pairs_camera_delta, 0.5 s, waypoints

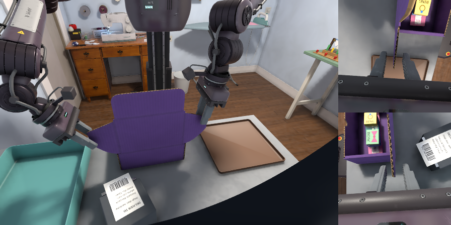R -224 81 521, 55 58 60, 22 59 -78, 30. L 103 13 561, -18 81 57, -22 -59 78, 30. Base. Camera 1371, 1 -80 -60

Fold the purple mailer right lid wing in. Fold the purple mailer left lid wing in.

R: position x=+3 y=+3 z=+4 rotation rx=-0.1 ry=+0.1 rz=+0.0 grip=-30 | L: position x=-1 y=+5 z=+4 rotation rx=-0.3 ry=+0.2 rz=-0.2 grip=-30 | base forward=+0 left=+0 turn_left=+0.0
